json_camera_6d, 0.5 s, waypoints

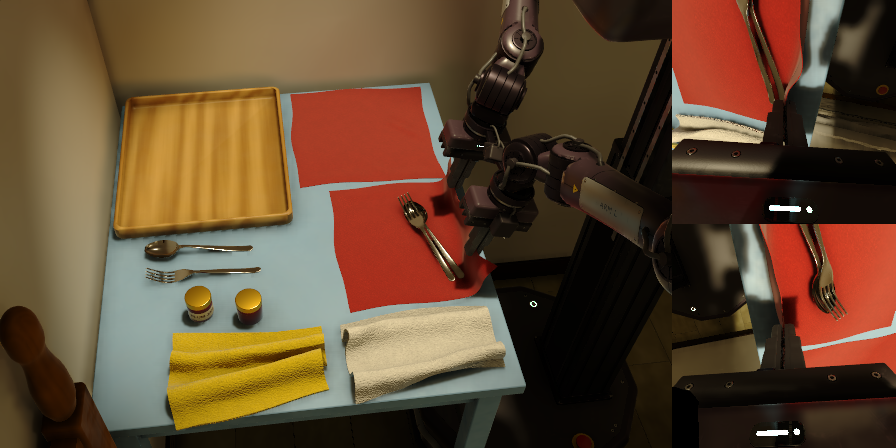R 216 -79 1361, -24 66 71, -96 -7 -25, 2. L 231 39 1264, -28 66 70, 95 10 29, 2. Base. Camera 1039, 0 -66 -75
{"right": {"position": [0.216, -0.079, 1.361], "rotation": [0.115, 0.748, -0.653, -0.965, -0.072, -0.253], "gripper": 0.002}, "left": {"position": [0.231, 0.039, 1.264], "rotation": [-0.122, -0.748, 0.653, 0.952, 0.099, 0.291], "gripper": 0.002}, "base": [0.000, 0.000, 0.000]}

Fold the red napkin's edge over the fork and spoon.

{"right": {"position": [0.187, -0.080, 1.355], "rotation": [0.115, 0.751, -0.650, -0.993, 0.066, -0.099], "gripper": 0.004}, "left": {"position": [0.204, 0.040, 1.260], "rotation": [-0.122, -0.744, 0.657, 0.992, -0.072, 0.103], "gripper": 0.003}, "base": [0.000, 0.000, 0.000]}
